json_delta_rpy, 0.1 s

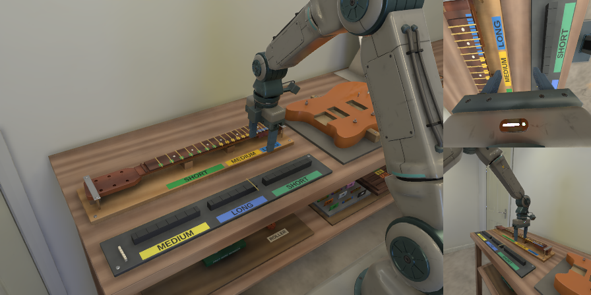R 573 -82 79, 1 0 -100, -100 0 -1, 69. Base. Camera -46 468 650, 67 -45 -59, -54 -84 3

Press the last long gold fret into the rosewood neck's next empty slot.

{"arm": {"position": {"x": -15.2, "y": 15.7, "z": -4.2}}}
